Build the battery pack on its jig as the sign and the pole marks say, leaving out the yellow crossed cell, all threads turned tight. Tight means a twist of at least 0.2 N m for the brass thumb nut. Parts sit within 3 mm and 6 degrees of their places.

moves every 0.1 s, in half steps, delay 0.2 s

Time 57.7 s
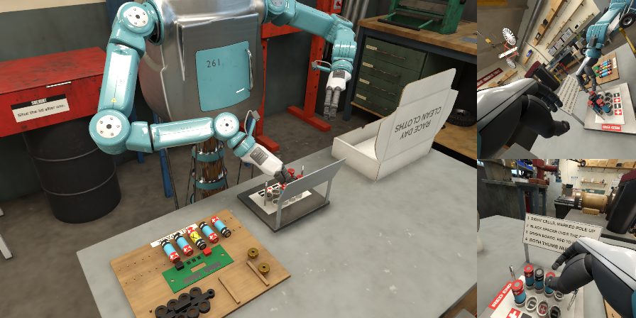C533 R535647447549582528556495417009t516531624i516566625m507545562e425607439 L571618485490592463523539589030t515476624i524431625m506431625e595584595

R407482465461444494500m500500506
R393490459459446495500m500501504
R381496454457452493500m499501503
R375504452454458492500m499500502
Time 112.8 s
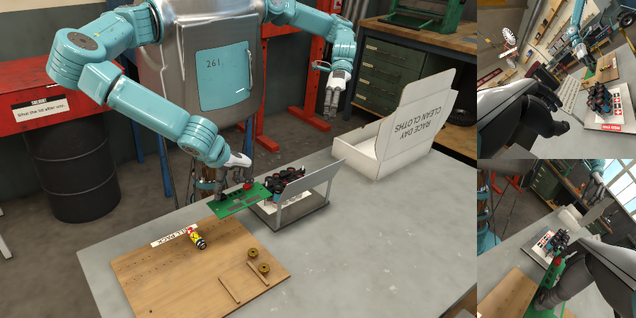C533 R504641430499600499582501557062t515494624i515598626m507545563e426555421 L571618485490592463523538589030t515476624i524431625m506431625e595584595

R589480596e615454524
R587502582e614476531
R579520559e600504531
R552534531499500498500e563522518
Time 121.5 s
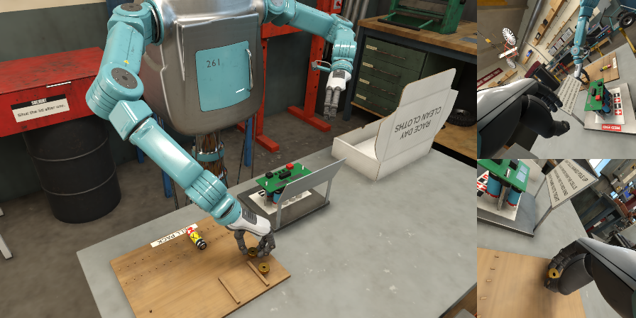C533 R514665399500600500600500500018t515528625i524561626m506563626e440574423 L571618485490592463523539589030t515476624i524431625m506431625e595584595

R507388525508510452500t501514496
R513380540508510446500t501516495i498493497m499491496
R521380552504512445500t501518494i498492497
R527386561501512450500
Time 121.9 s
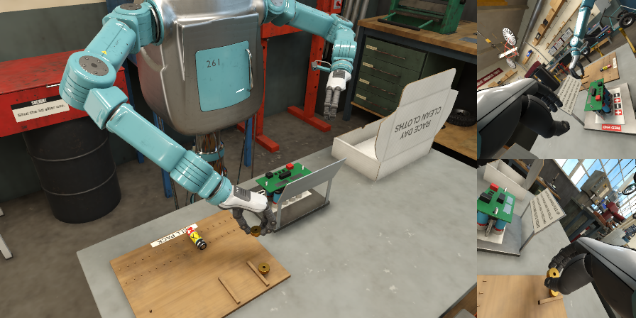C533 R515647402522598503597478494018t516529624i524561626m507563625e425568422 L571618485490592463523539589030t515476624i524431625m506431625e595584595

R535396575497512457500m500491496
R545406587494512464500
R554418599493512473500e530472488
R560436606491514484500
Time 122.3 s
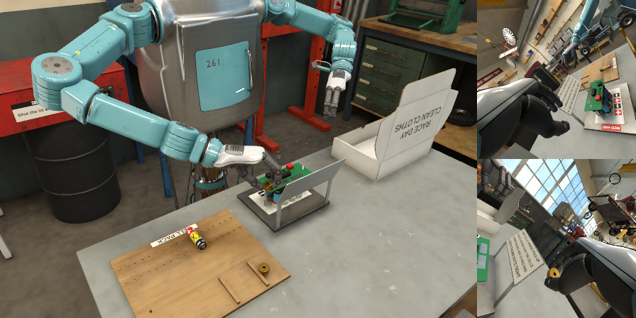C533 R522622415555584499583446487017t516530624i524560625m506563625e410570425 L571618485490592463523539589030t515476624i524431625m506431625e595584595

R564462611495516497500
R565492615503518510500e631482485
R566524611511520524500e657486498
R563552601518522536500e666488516
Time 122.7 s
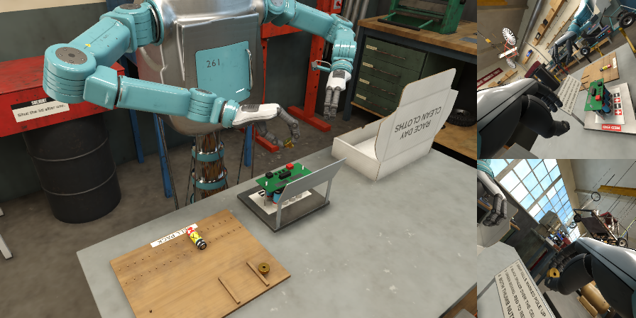C533 R535608436564576488574435482017t516530624i524560625m506563625e422564422 L571618485490592463523539589030t515476624i524431625m506431625e595584595

R553576581522522548500e655492534
R544590561522520556500e635494546
R532594541518518559500e611496548
R521588525515516556500e587500546
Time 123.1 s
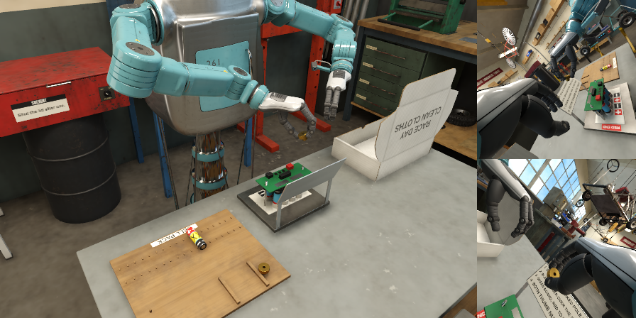C533 R548619457542590490583458463017t516530624i524560625m506563625e455562424 L571618485490592463523538589030t515476624i524431625m506431625e595584595

R512568513511510540500
R505548505506506523500
R500526500
hold
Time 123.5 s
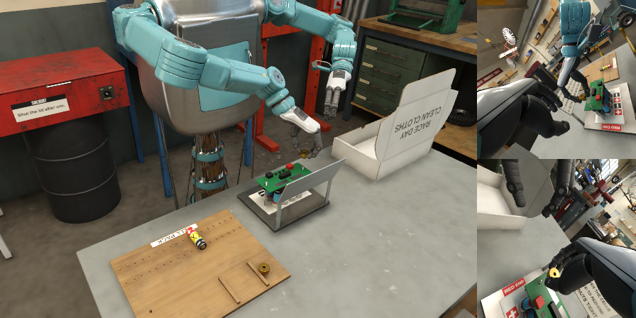C533 R552637464504600499587496451017t516530624i524560625m506563625e475562433 L571618485490592463523538589030t515476624i524431625m506431625e595584595

hold
hold
R502502499
R502506499
R502508499
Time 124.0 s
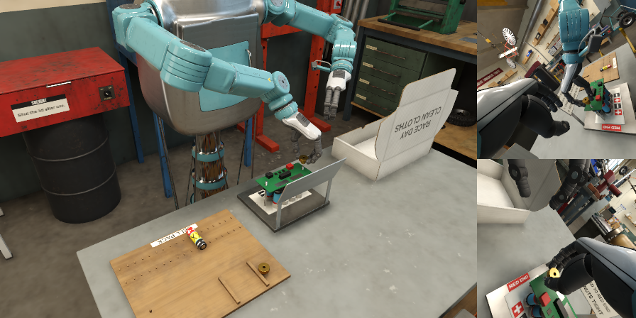C533 R551640464500600500587500450017t516530624i524560625m506563625e476564434 L571618485490592463523539589030t515476624i524431625m506431625e595584595

R500508500
R500510500
R500512500
R500514500
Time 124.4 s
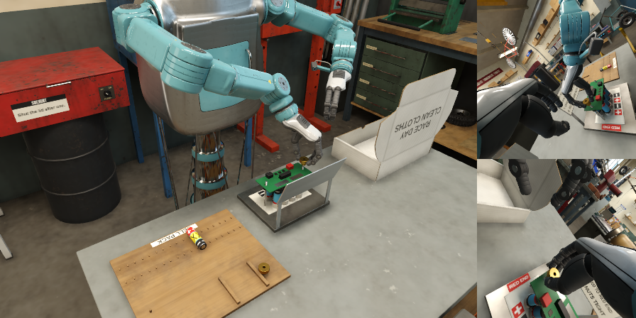C533 R552642464500600500587500450017t516530624i524560625m506563625e476565435 L571618485490592463523539589030t515476624i524431625m506431625e595584595

R500512500
R500508500
hold
hold
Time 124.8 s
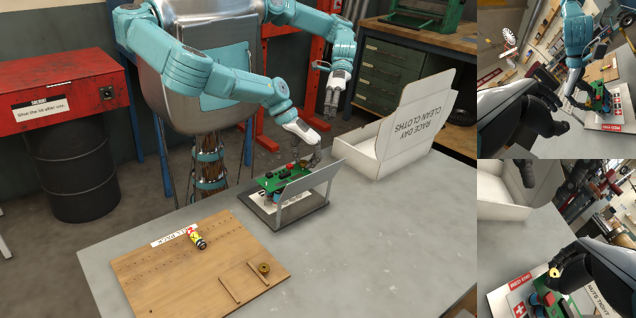C533 R552645464500600500587500450017t516530624i524560625m506563625e477567435 L571618485490592463523539589030t515476624i524431625m506431625e595584595

Rt501513496i499494498m500493497
R499500498501502502500t500505499i500498499m500498499
Rt500499500i500501500m500501500
R499498498500500500500t500499500i500501500m500501500
R499482498t500499500i500502500m500502500
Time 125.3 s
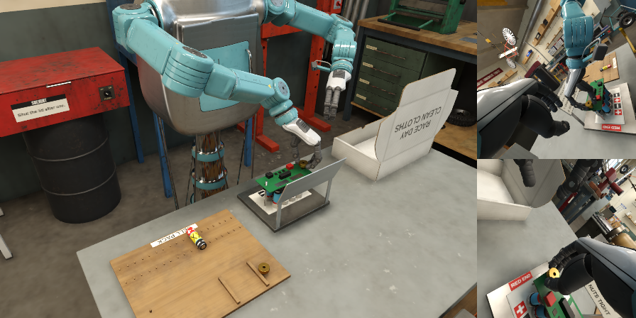C533 R552645464500600500586500449019t516529624i524561625m507564625e477567435 L571618485490592463523539589030t515476624i524431625m506431625e595584595

R499460496t500498500i500502500m500502500e496470495
R492436479500502500500t500495500i500507500m500505500e481450483
R482422457500506500500i500508500m500505500e466442476
R470418429500508500500m500504500e443442466
